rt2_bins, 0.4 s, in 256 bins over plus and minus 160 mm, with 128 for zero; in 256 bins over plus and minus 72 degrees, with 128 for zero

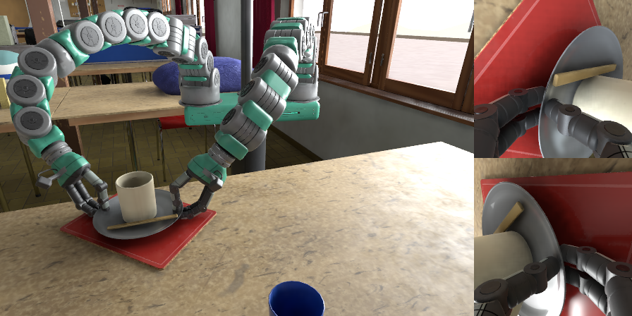R 725 -462 34, 32 59 -74, -32 -66 -68, 0, tips 0 -1 142, 12 12 146, -12 13 145. L 757 -292 35, 11 -66 -74, 8 -74 67, 0, tips 0 0 141, 12 -13 146, -12 -14 145. Camera 1395 -235 436, -91 12 -40, 13 99 -1

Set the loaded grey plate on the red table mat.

0 129 128 123 128 130 128 255 128 128 128 128 128 128 128 128 128 128 128 123 129 132 128 255 128 128 128 128 128 128 128 128 128
